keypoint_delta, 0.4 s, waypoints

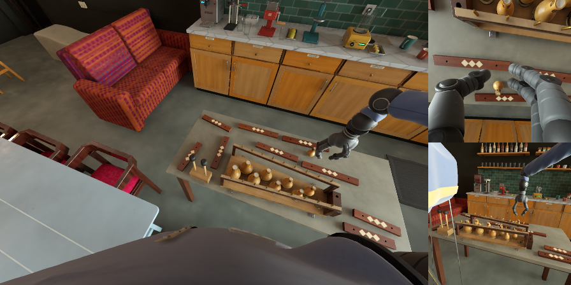R 585 735 430, 0 100 -1, -93 0 37, 33, tips 0 -29 177, 15 26 178, -15 27 178. Base. Camera 933, -1 82 58, 100 1 0

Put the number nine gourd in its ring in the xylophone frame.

R552580620505500501496500505t500500500i500500500m500500500 B500500500
